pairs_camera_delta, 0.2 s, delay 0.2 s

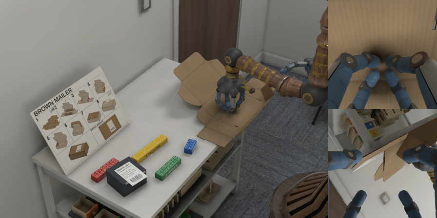R 619 -149 2488, -93 35 10, -30 -58 -75, 100, tips 0 -59 178, 60 0 179, 0 60 179, -59 0 178. L 311 -7 2368, 1 80 61, 14 60 -79, 21, tips 0 20 179, 20 0 179, 0 -20 179, -20 0 179. Base. Camera 1445, -1 -80 -60

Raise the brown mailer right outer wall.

R: position x=-46 y=+21 z=+5 rotation rx=+0.2 ry=+0.5 rz=+0.0 grip=+1 thumb thumb_x=+0 thumb_y=+0 thumb_z=+0 index index_x=-1 index_y=+0 index_z=+0 middle middle_x=+0 middle_y=-1 middle_z=+0 ring ring_x=+0 ring_y=+0 ring_z=+0 | L: position x=+3 y=+9 z=+3 rotation rx=-0.2 ry=+0.2 rz=-0.3 grip=+6 thumb thumb_x=+0 thumb_y=+5 thumb_z=+3 index index_x=+5 index_y=+0 index_z=+2 middle middle_x=-1 middle_y=-1 middle_z=+1 ring ring_x=-1 ring_y=+0 ring_z=+1 | base forward=+0 left=+0 turn_left=+0.0
